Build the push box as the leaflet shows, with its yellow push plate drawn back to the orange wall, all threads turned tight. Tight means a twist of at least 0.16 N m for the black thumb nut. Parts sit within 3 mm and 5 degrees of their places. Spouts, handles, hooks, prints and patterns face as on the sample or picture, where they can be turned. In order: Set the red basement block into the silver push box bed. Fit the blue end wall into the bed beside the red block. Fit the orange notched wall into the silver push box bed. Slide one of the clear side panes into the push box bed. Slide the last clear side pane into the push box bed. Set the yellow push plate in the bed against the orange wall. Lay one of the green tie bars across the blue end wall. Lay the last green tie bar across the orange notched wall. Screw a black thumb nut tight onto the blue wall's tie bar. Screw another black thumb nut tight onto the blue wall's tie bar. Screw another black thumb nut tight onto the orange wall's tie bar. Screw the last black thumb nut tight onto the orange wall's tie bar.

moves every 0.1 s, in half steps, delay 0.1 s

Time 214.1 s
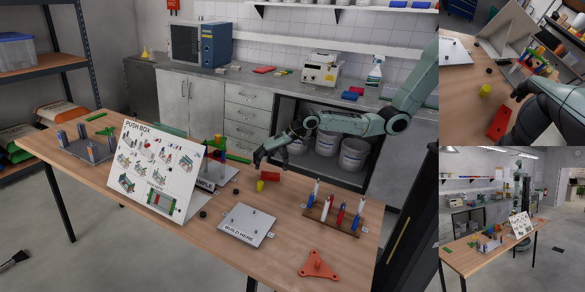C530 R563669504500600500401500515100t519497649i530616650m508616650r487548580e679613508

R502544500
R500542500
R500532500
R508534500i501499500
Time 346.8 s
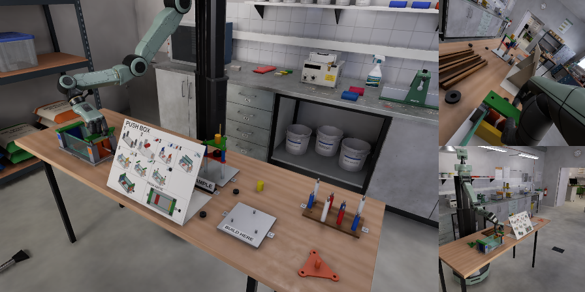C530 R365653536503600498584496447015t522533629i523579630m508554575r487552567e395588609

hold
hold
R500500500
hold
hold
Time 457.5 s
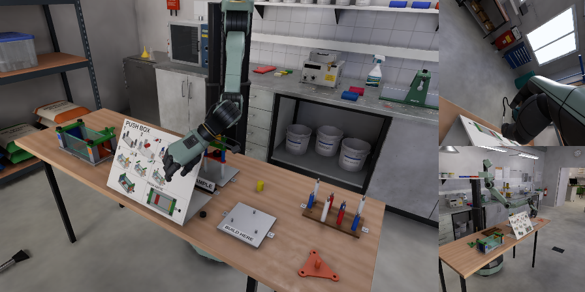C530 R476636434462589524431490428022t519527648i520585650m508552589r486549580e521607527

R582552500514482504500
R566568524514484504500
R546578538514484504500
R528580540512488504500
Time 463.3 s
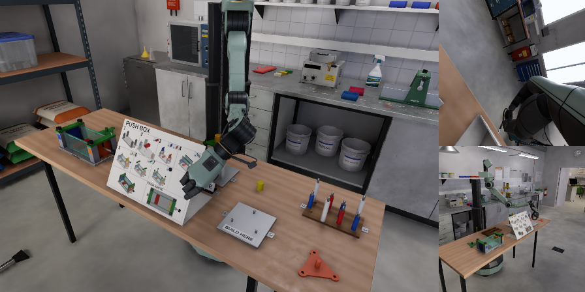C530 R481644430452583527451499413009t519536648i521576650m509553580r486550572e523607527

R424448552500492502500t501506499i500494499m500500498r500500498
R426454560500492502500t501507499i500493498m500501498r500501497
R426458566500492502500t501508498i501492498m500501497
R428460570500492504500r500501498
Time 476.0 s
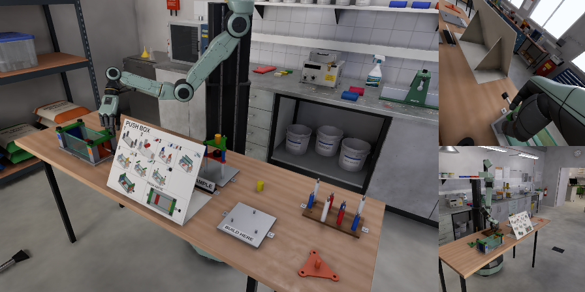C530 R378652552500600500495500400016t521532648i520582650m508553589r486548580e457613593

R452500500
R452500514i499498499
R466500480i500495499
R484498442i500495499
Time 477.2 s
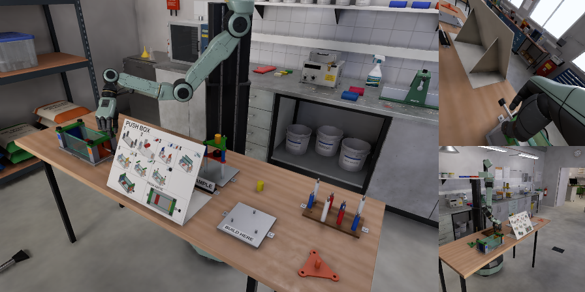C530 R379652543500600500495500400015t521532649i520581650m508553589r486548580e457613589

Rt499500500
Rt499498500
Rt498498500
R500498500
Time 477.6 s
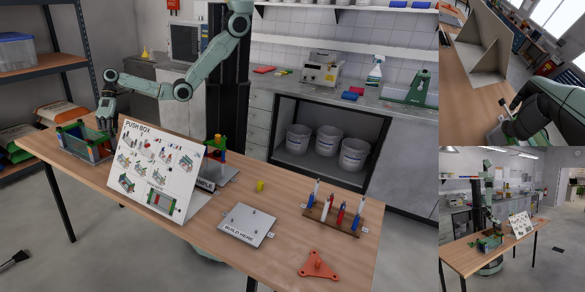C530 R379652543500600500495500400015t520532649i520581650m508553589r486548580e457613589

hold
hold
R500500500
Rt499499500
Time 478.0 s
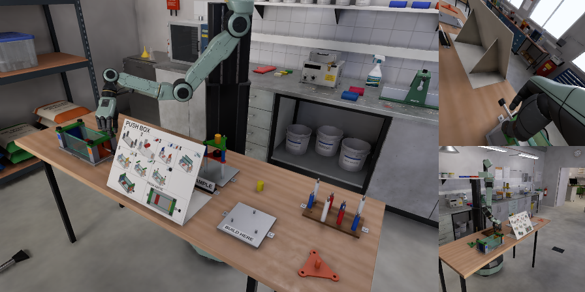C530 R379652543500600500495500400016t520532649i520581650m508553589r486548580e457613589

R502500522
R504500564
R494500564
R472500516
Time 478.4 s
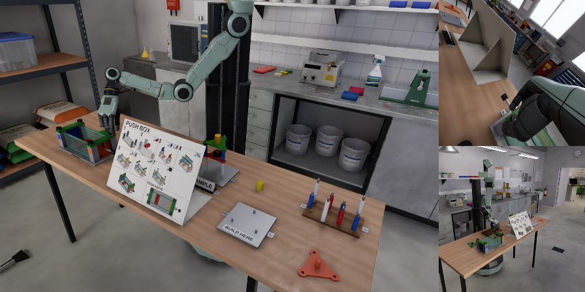C530 R378652553500600500495500400017t519531649i520581650m508553589r486548580e458614593

R456500492
R448502510
R456506502
R472506456
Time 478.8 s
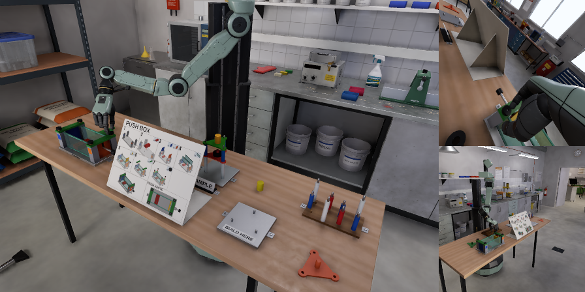C530 R369652552501600500495500400017t519531649i520582650m508553589r486548580e450607593

R500500444
R534496484
R540502516
R522510522t502501500
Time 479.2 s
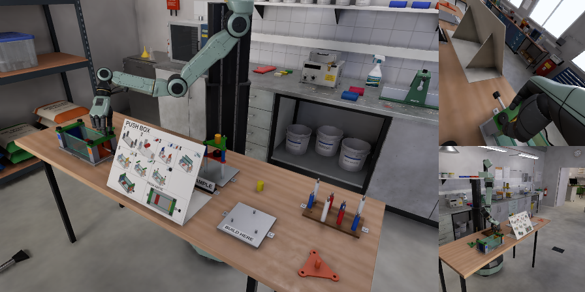C530 R372652547500600500495500400018t517530649i520581650m508553589r486548580e451607590

R506512514
hold
hold
Rt500502500i500498500
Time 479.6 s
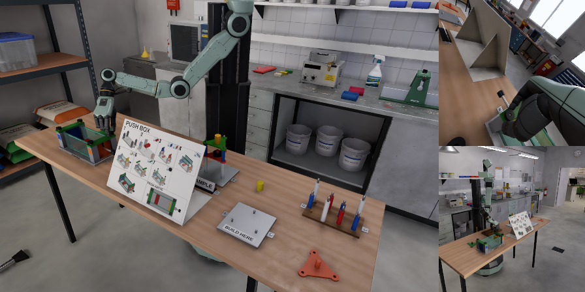C530 R374653549500600500495500400016t520531649i520580650m508553589r486548580e454610591

Rt500506500i500496500
hold
Rt500505500i501494500
Rt500504500i501494500
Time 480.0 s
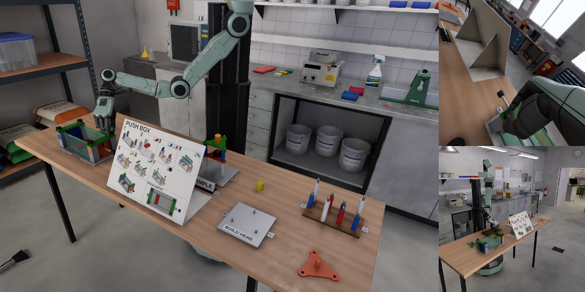C530 R374653549500600499495499400010t520536649i520578650m508553589r486548580e454610591

Rt500506498i501494498r500500499
Rt501514495i502487495m500500496r500500497
Rt502521493i503480493r500500496
Rt502521493i503480493m500500496
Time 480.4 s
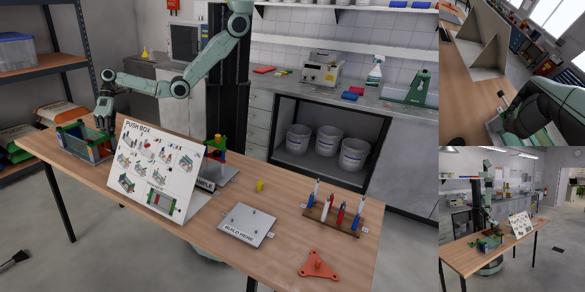C530 R374653549500600500495500400007t520538648i521575649m508553586r486548577e454610591

Rt502521493m500500496r500500497
Ri504480493m500500496r500500497
Rm500500496r500500497
Rm500500496r500501497
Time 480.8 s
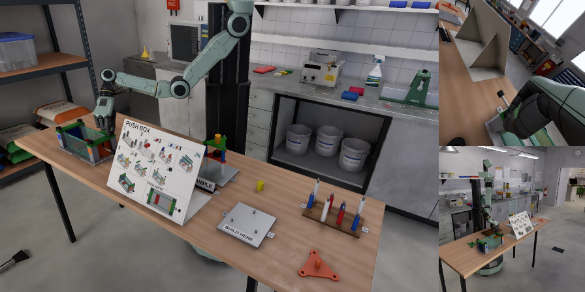C530 R373653549500600500495500400007t520538648i522575650m508553582r486548573e454610591

R502502500502504500500m500500496r500501497
R502502500502530500500
R502502500500558500500m500501497r500501497
R502502500500570500500
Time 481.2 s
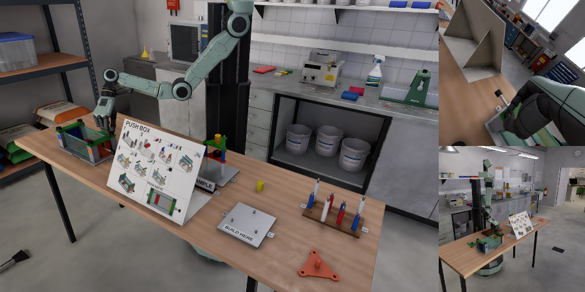C530 R374653549501600500472500404006t518538648i523575649m508553577r486549570e460615592

R500502500502574500500
R498502500502574502500t508520493i501480493r500502499
R498502502502568502500t512521494
R496500502500544502500
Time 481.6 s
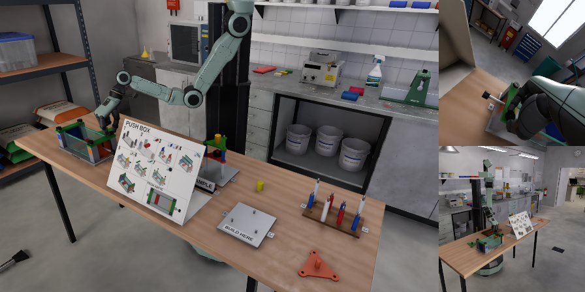C530 R374653548501600500427500431006t511539647i523574649m508554576r486551568e472623590

Rt515521494i501482494
Rt516522493
R498500504502502500500
hold
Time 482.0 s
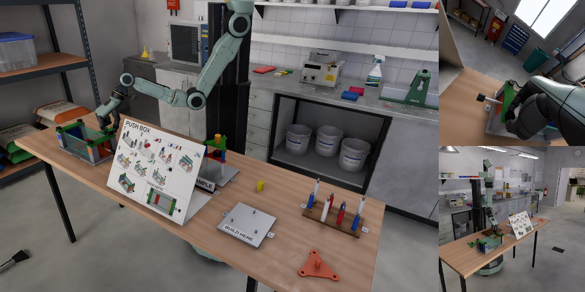C530 R374653549500600499423500436007t513538648i522574649m508554576r486552568e473624590

R498502504502506500500t516522493i502482494
R498502504502532500500
R498502504500560500500
R500502502500556500500
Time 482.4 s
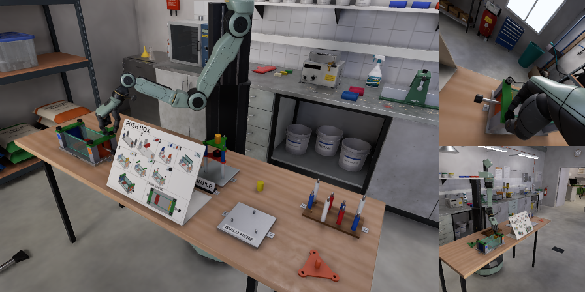C530 R374653549500600499411500455007t514538648i522574649m508554576r486552568e476626588

R500502502502530500500t516523493
hold
R504502494500502500500
R504502490
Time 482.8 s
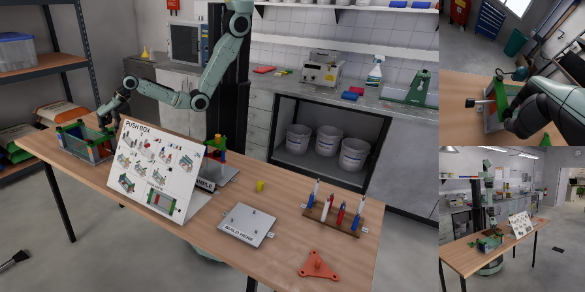C530 R373653550500600500406500467006t518539648i521574649m508554576r486552568e478626587

hold
R504502490500514500500
R504502490500542498500
R504502490500562498500
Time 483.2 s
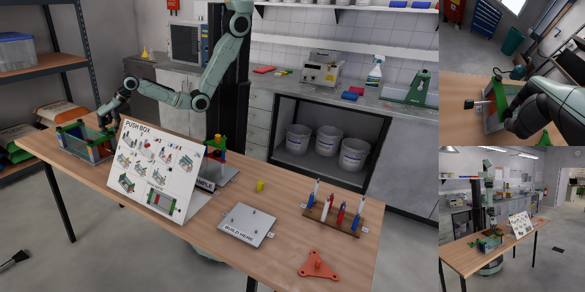C530 R373653550500600500402500481006t517539648i521574649m508554576r486552568e478626586

R502502490500546500500t515522492i502483494
hold
R502500490500504500500
R500500486
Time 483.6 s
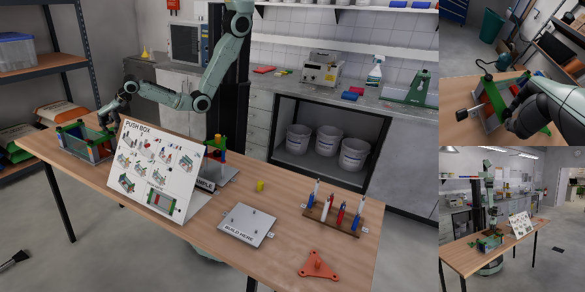C530 R374654551500600500400500502004t518540647i521573649m508554576r486552568e479626584

Rt512517495i502486496
Rt505507498i501495498
R498498484t499500500i500501500
R498498484t500499500
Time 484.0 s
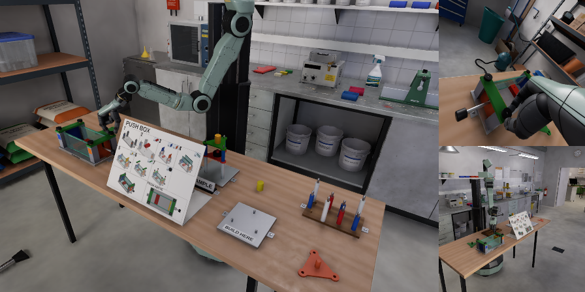C530 R374654551500600500400500502006t516539648i521574649m508554576r486552568e479626584

R500496486
Rt503501500i500499500
R500496496t502500500i500501500
Rt503494500i499505500m500500502r500499502
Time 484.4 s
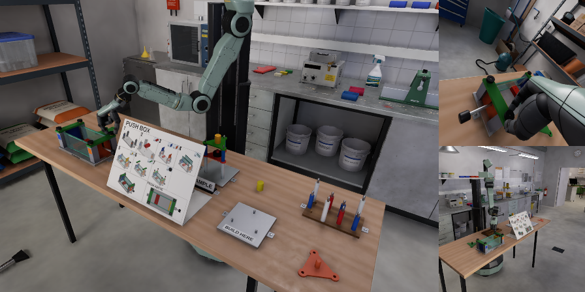C530 R374653549500600500400500501010t517536648i521577650m508554576r486552568e479626583

R500498502t503491500i499509500m500499506r500498506
Rt503491500m500497507r500499506
Rt501496500i500503500m500499509r500499507
R500498498m500500507r500499506
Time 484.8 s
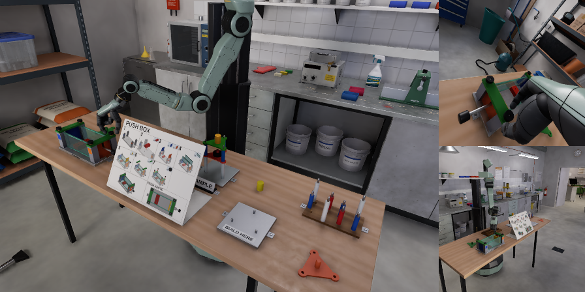C530 R374653549500600500400500501022t520527648i520585650m508551584r486550574e479626583

R500486498m500502504r500498505
R502468500m500500503r500499503
R508446504m500500502
R518428510
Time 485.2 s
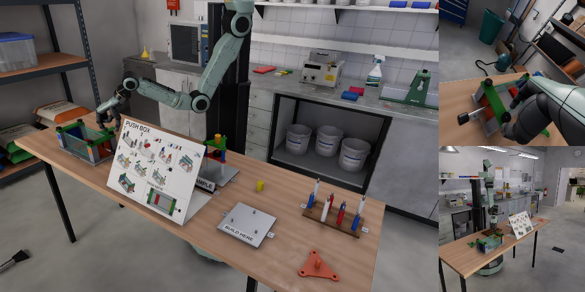C530 R374646549500600500400500501022t520527648i520585650m508552589r487548579e477625582

R530418514
R538416518
R540420520
R540428520
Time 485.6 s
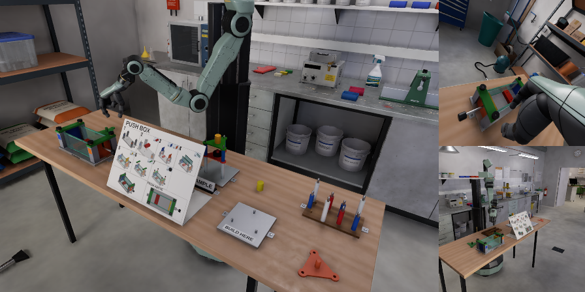C530 R381630552499600500400499502022t520527648i520585650m508552589r486548580e476624582

R532446516
R522464510
R512482504
hold
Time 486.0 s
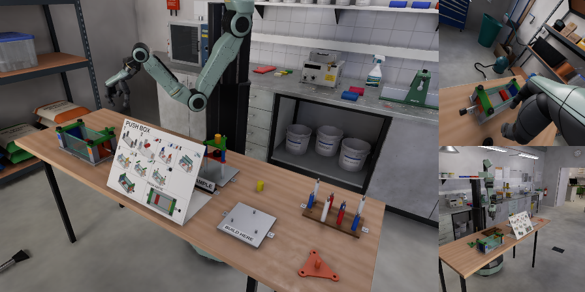C530 R387619555499600500400499502022t520527648i520585650m508552589r486548580e474623582

R500500500
hold
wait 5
R500500498
hold
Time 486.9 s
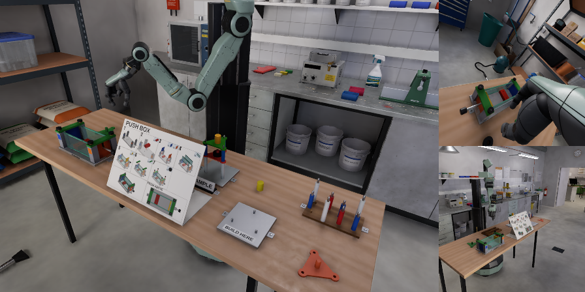C530 R387619555500600500400500501022t520527648i520585650m508552589r486548580e474623581

R500500500
hold
hold
hold
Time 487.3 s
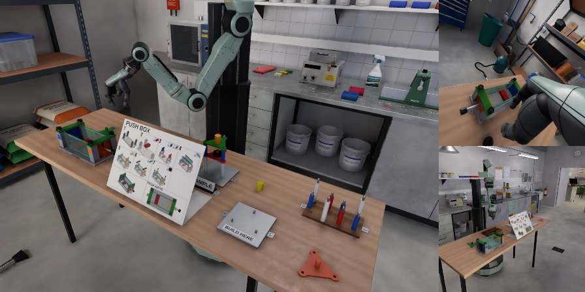C530 R387619555500600500400500501022t520527648i520585650m508552589r486548580e474623581

hold
hold
hold
hold
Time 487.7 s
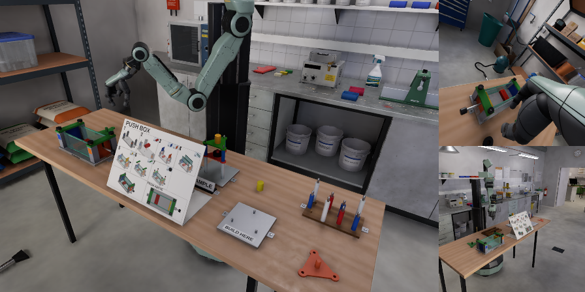C530 R387619555500600500400500501022t520527648i520585650m508552589r486548580e474623581

done
